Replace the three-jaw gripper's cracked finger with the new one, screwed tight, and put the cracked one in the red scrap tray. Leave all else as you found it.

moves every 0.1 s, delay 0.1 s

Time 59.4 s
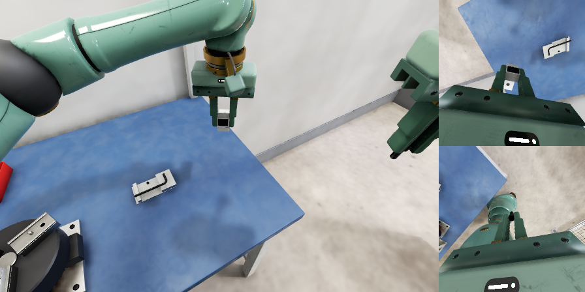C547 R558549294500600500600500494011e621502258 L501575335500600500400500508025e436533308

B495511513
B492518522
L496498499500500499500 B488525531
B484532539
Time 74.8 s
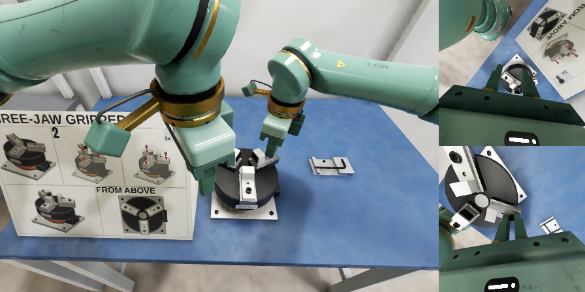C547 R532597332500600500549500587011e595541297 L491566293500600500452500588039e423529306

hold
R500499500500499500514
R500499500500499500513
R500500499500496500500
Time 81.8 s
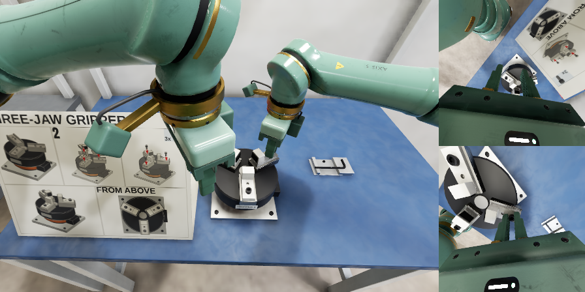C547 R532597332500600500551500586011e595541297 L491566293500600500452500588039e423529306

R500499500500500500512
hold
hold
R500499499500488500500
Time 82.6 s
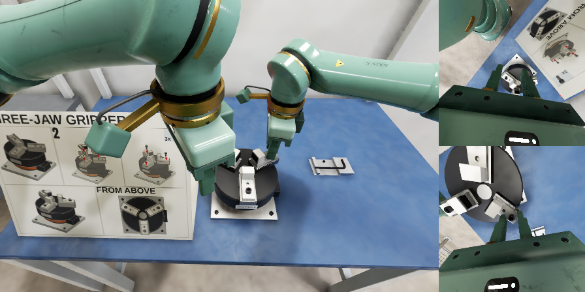C547 R532597332500600500509500600023e595539297 L491566293500600500452500588039e423529306

R500499500500448500500
R500500500500448500500
R500499499500448500500
R500499499500448500500
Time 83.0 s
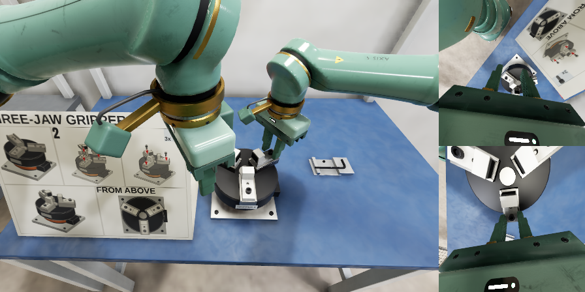C547 R532597332500600500434500575023e595534297 L491566293500600500452500588039e423529306

R500499499500448500500
R500500499500448500500
R500500499500448501500
R500499500500448501500
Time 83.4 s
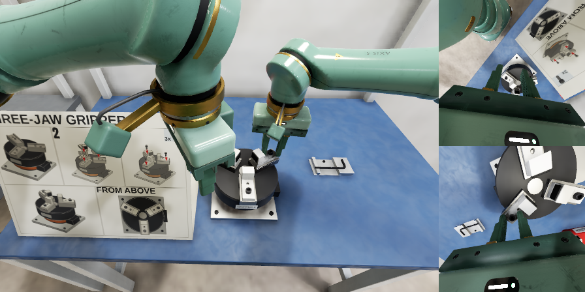C547 R532597332501600500400501505023e594530297 L491566293500600500452500588039e423529306

R500499500500448500500
R500499500500448500500
R500499500500448500500
R500500499500448500500
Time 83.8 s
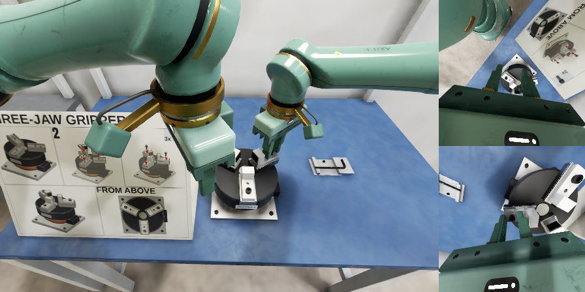C547 R532597332500600500427500431023e593527297 L491566293500600500452500588039e423529306

R500500499500448500500
R500499499500448500500
R500499499500448500500
R500499500500448501500
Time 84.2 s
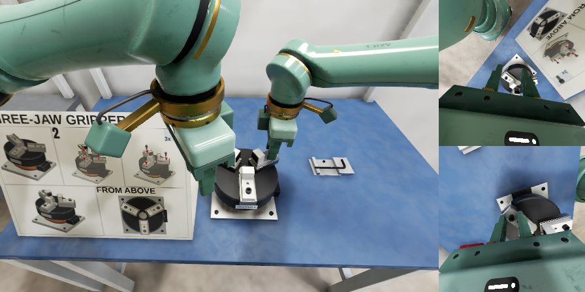C547 R532597332501600500499500400023e592524297 L491566293500600500452500588039e423529306

R500500500499448500500
R500500500500448500500
R500500499500447500500
R500499499500448500500
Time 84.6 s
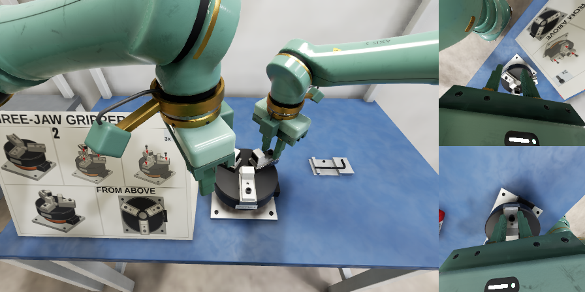C547 R532597332500600500571500430023e592522297 L491566293500600500452500588039e423529306

R500499500500448500500
R500500499500460500500
R500499500500481500500
R500499500
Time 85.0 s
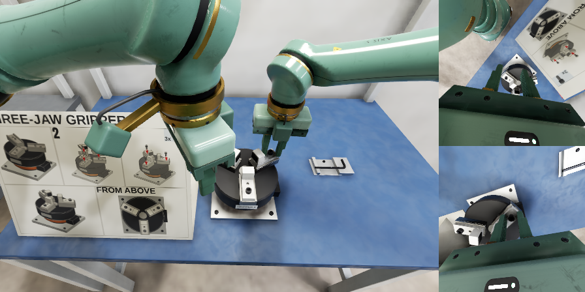C547 R532597332500600500600500495023e591520296 L491566293500600500452500588039e423529306

hold
R500500499500500500476
hold
hold
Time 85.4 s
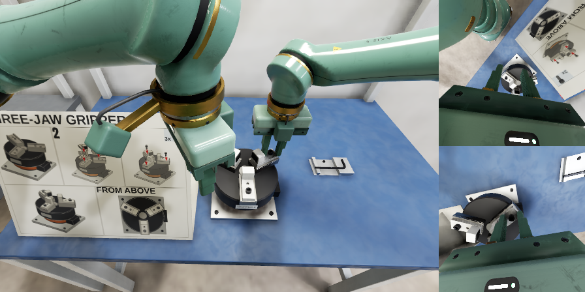C547 R532597332500600500600500500015e591520296 L491566293500600500452500588039e423529306

hold
hold
hold
R501499500500522500500
R501499500500545500500
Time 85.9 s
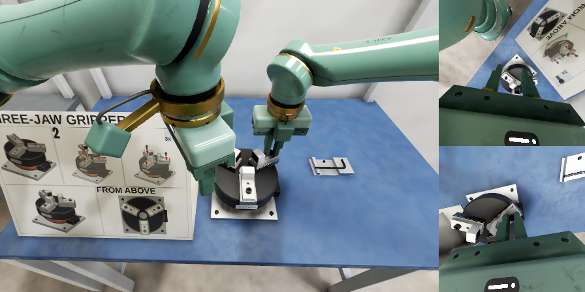C547 R532597332500600500600500495011e591520296 L491566293500600500452500588039e423529306

R501499500500552500500
R501499500500552500500
R501499500500553499500
R501499500500554499500
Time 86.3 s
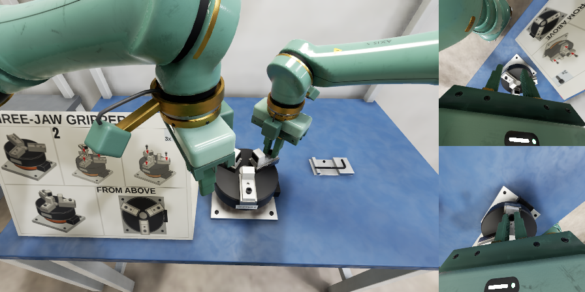C547 R532597332500600500567500426011e592522296 L491566293500600500452500588039e423529306

R501499500500553500500
R501499500500553500500
R501499499500553500500
R501499499500553499500e501502500
